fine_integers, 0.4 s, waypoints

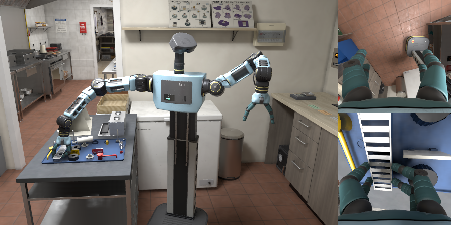R 393 -640 27, 5 -11 -99, -38 92 -12, 40, tips 19 -56 130, 19 0 125, -19 -1 124, -19 -57 130. L 346 478 367, 0 0 -100, 0 -100 0, 112, tips 19 66 131, 19 -66 131, -19 -66 131, -19 66 131. Base. Camera 1715 408 820, -91 -26 -31, -27 96 1
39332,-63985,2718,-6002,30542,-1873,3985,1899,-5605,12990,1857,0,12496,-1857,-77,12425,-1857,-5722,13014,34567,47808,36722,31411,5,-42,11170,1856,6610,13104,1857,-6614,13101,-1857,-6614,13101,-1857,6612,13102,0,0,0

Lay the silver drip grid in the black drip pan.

35926,-65325,10793,-2567,31108,-1929,2457,1911,-4098,13068,1857,-1392,11495,-1857,-1425,11478,-1857,-3972,13262,34497,47814,36746,31408,6,-32,11170,1856,6610,13104,1857,-6615,13100,-1857,-6615,13101,-1857,6612,13102,6,-4,-1
